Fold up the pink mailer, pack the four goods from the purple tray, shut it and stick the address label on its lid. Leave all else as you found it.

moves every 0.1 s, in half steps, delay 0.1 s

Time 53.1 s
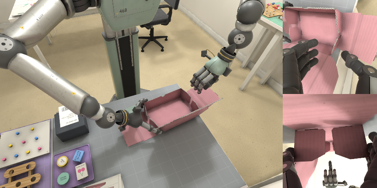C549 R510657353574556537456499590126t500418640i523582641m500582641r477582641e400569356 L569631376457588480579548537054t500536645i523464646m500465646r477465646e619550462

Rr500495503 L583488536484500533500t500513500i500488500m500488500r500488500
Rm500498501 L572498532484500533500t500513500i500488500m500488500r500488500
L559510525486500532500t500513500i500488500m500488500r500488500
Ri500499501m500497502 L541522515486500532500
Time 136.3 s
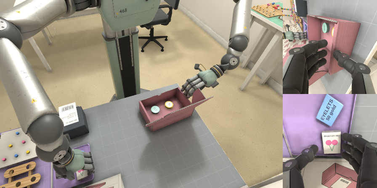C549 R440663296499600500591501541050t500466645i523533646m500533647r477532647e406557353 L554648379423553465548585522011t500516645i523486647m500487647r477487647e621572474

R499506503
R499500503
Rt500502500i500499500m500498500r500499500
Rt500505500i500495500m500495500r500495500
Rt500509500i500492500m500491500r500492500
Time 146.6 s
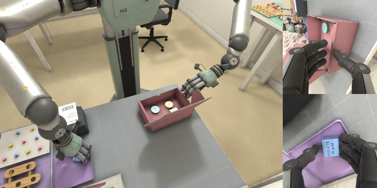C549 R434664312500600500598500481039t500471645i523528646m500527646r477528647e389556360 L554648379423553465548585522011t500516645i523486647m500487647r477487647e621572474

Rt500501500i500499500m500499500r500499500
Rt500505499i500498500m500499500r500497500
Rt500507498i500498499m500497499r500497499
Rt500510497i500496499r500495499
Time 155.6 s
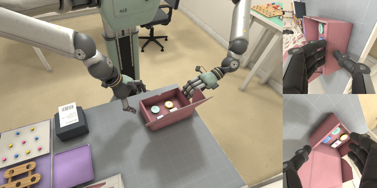C549 R492632358549586516515474595079t500451645i523548646m500547647r477547647e388545362 L555652381422552466548586520013t500516645i523485647m500485647r477485647e621574473

R483502481492472477500 Lm500509497
R483500481494474476500
R485500480494474476500
R485502480492472477500 Lr500508497
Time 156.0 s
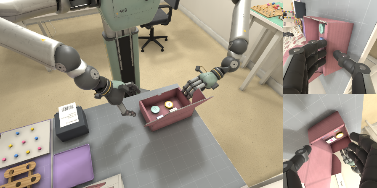C549 R489632354558579521495478597079t500451645i523548646m500547647r477547647e380549366 L555652381422552466548586520013t500516645i523485647m500485647r477485647e621574473

R484504478492472477500
R484504478493472475500 Lr500508497
R486504478494474476500
R493506473493476479500
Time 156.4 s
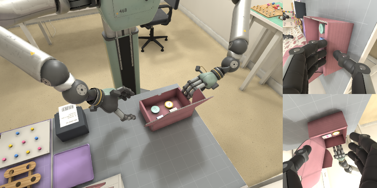C549 R486633350566569531471486595079t500451645i523548646m500547647r477547647e378552367 L555652381421552466548586520012t500516645i523486647m500486647r477486647e621574473

R508516457496484486500 Lr500508497
R524526444498492494500 Li500508497m500508497
R538528447
R547524463
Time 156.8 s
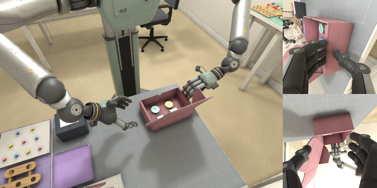C549 R489637340568564536460491591079t500451645i523548646m500547647r477547647e388554361 L555652381421552466548586520012t500516645i523486647m500486647r477486647e621574473

R549516497 Lm500508497
R543508529 Li500508498
R519494549
R494488557
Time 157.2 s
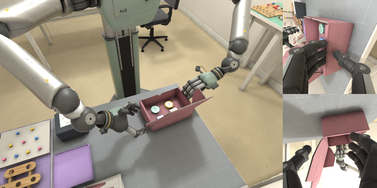C549 R498640341568564536460491591079t500451645i523548646m500547647r477547647e392556358 L555652381421552466548586519012t500516645i523486647m500486646r477486646e621574473

R484486559
R492488558
R513486551 Lm500508498r500508498
R534482540t500503500
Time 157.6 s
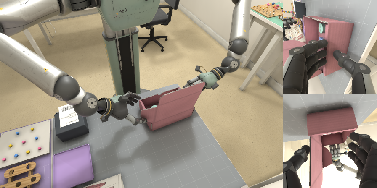C549 R497637354568564535461491592082t500448645i523548646m500547647r477547647e386556362 L555652381421552466548586520011t500516645i523487646m500487646r477487646e621574473

R552482521t500504500
R561488505e547496473 Li500507498r500507498
R564498492e559496470
R564508486e564502471 Li500506498m500506498r500506498
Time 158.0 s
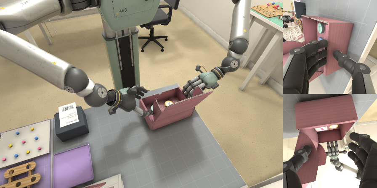C549 R506634356568564535461491592078t500451645i523548646m500547647r477547647e394555358 L556651381422552466548586520011t500516645i523487646m500487646r477487646e621574473

R555516481e559510475
R541518485e547510482 Lr500506498
R507496521t500498500
R476468556t500495500i500502501m500502500r500503500
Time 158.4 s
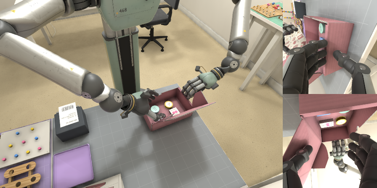C549 R516636355568564536460491591076t500453645i523548646m500547647r477547647e401556355 L555652381421551466548586520013t500516645i523486647m500486647r477486647e621574473

R473446555495500509500t500491500i500505501m500506500r500506500
R490438537491498519500t500490499i500505500
R508432518489496526500t500491499
R517432510487496531500t500497500e559422490
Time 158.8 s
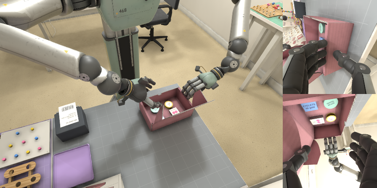C549 R513624363560573532461492592090t500445645i523553647m500552647r477552647e398547356 L555652381422552466548586520012t500516645i523486647m500486647r477486647e621574473

R520430507486496534500e575414492
R520432502486496534500e582414498
R528434490486496534500t500498500i500504500m500504499r500504499e595418503
R538436477486496534500t500494500i500507500m500508499r500508499e611418511
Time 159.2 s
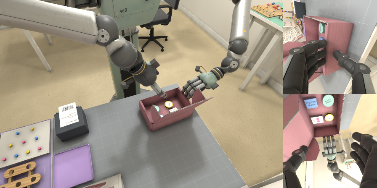C549 R517610363539589525460491591092t500444645i523554647m500553647r477553647e415529356 L555652381422552466548586520012t500516645i523486647m500486647r477486647e621574473

R548440460488496533500t500492500i500509500m500510500r500510500e630424520
R555446446490496533500t500493500m500507500e644432532
R562446441490496533500 Lr500507497
R559448444489496531500
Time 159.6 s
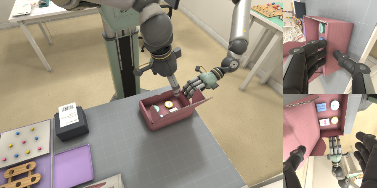C549 R528598352515597519460488591108t500437645i523562647m500562647r477563647e445514362 L555652381422552466548586520012t500516645i523486647m500486647r477486647e621574473

R536468467493498518500
hold
hold
hold
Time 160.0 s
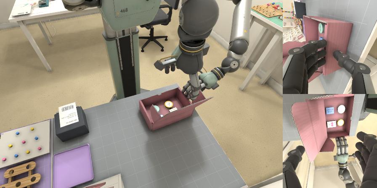C549 R533594348506598516461487591109t500436645i523562647m500563647r477563647e458511368 L555652381421552466548586520013t500516645i523485647m500485647r477485646e621574473

hold
Li500508498m500508497r500508498
R503500501
R502502499
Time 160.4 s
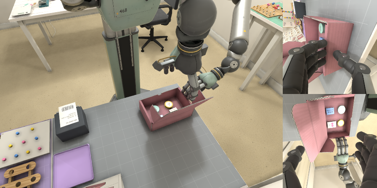C549 R533594348507598516461488591109t500436645i523562647m500563647r477563647e458511368 L555652381421552466548586520013t500516645i523485647m500486647r477486646e621574473

hold
Li500509497
Lm500509497
hold
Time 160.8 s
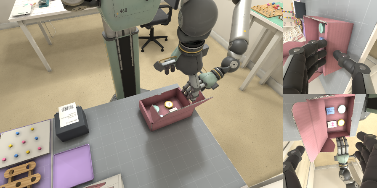C549 R533595348507598516461488591109t500436645i523562647m500563647r477563647e458511368 L555652381422552466548586520012t500516645i523486647m500486647r477486647e621574473

R505510487496500500500
R524534459491502499500
R536558441488502498500
R537576445489500500500
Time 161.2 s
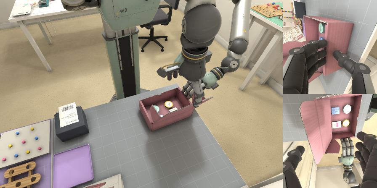C549 R539603339507599510461493592109t500435645i523563647m500563647r477563647e465516368 L555652381421552466548586520012t500516645i523486647m500486646r477486647e621574473

R529584457492500501500
R522588465492500501500
R509580485492500501500
R493560520490500498500
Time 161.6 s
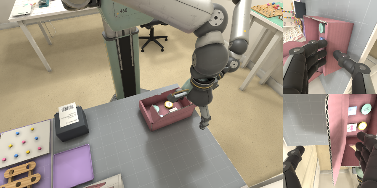C549 R543620334505600506461497592109t500435645i523563647m500563647r477563647e474528366 L555652381421551466548586519012t500516645i523486647m500486646r477486647e621574473

R479532548490500496500
R472512562489500494500e449478483
R471500565490500496500
R470496567491500495500 Li500509497
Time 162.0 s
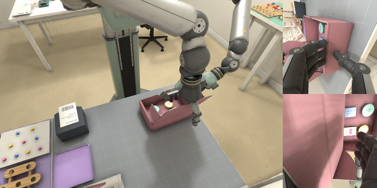C549 R538623347509600496462507592109t500435645i523563647m500563647r477563647e463524363 L555652381422552466548586520012t500516645i523486647m500486646r477486647e621574473

R471502569492500497500
R470500567492500497500
R475504554491500495500t500497500i500503500m500503500r500502500
R486516532489500494500t500494500i500505500m500505500r500505500 Lm500508498
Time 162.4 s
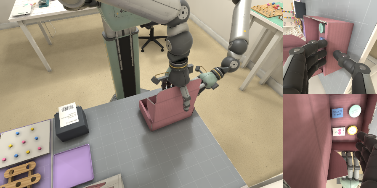C549 R533624359512599490462514591110t500435645i523563647m500563647r477564647e457521361 L555652381422552466548586519012t500516645i523486647m500486647r477486647e621574473

R495530504484500494500t500493500i500505500m500505500
R508536477482500494500t500494500
R517540458482500493500t500498500
R520536446481500491500t500501500e521522498 Li500509496
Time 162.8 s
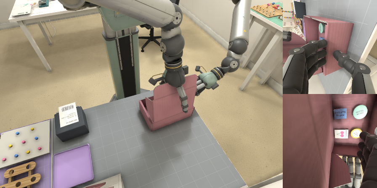C549 R535629355517596478463528589122t500428645i523568646m500568647r477568647e458524361 L555652381422552465548586520012t500516645i523486647m500486647r477486647e621574473

R519548442480500493500
R521556441480500493500
R515542454484500494500t500501500 Li500508497
R503526481492498497500 Lr500507497
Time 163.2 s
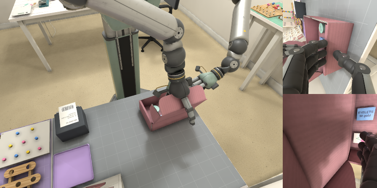C549 R539636343522591465465541584121t500429644i523568647m500568647r477568647e462528360 L555652381421551466548586520012t500516645i523486646m500486647r477486647e621574473

R497500499503498501500 Li500508497m500508497
R495464504513500505500t500502501
R496436500521500508500
R499428494524500509500
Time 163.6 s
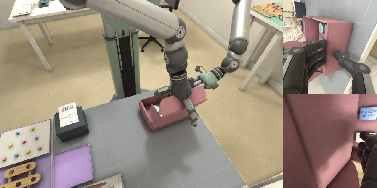C549 R539629343519594472464534587120t500431645i523568647m500568647r477568647e460525361 L555652381421551466548586520012t500516645i523486646m500486647r477486646e621574473

R507438480524500509500t500500501
R514468461524500509500t500499500e527498512 Lr500507498
R518496455521500508500 Li500508498
R514514466516500506500
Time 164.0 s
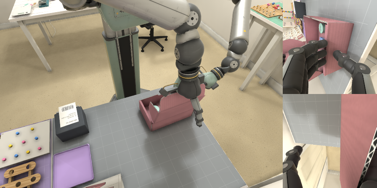C549 R542622337513598488462516591120t500430645i523568647m500568647r477568647e464524363 L555652381421552466548586520012t500516645i523486646m500486647r477486646e621574473

R504526483
R494536507495500498500
R488538523484500494500
R486532528476500491500
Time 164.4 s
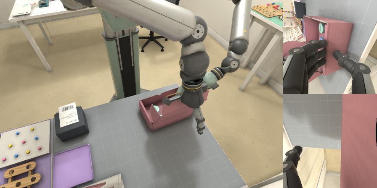C549 R542629337513598486462518591120t500430645i523568647m500568647r477568647e465528362 L555652381421552466548586520012t500516645i523486646m500486647r477486647e621574473

R489528524473500488500
R489534520473500488500
R491538515478500490500
R494542511482500493500
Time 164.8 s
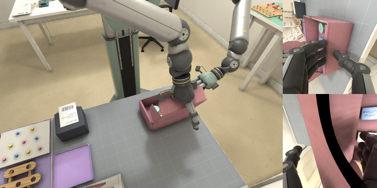C549 R540635341521593469464537586120t500430645i523568647m500568647r477568647e462529360 L555652381422552466548586520012t500516645i523486646m500486647r477486647e621574473

R496534506489500494500
R497520503 Lm500508496
R496502502503500503500t500501500i500497500m500497500r500497500
R497482503516500513500t500501500i500495500m500495500r500496500
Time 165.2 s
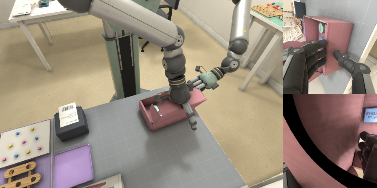C549 R540637342520592467464539585119t500430645i523567647m500567647r477567647e463530360 L555652381421552466548586520012t500516645i523486646m500486646r477486647e621574473

R498466505527502517500i500495500m500495500r500496500 Lm500508497
R500458504531502517500i500495500m500495500r500496500
R502458504532502519500t500499500r500496500
R502458504533502521500t500506501r500498500e541488524
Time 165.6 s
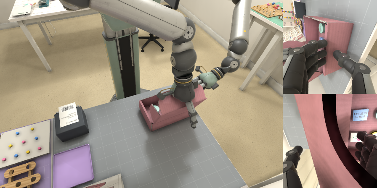C549 R539630343509599486461517591113t500431645i523561647m500561647r477562647e465528362 L555652381421552466548586520012t500516645i523486646m500486646r477486647e621574473

R501458513530502520500t500501500r500500499 Lm500508498
R498458531529502516500t500505500i500496500m500496500r500498500
R492462547530500513500t500506499i500495500m500495500r500494500
R489466555529500512500t500509499i500495500m500495500r500495500
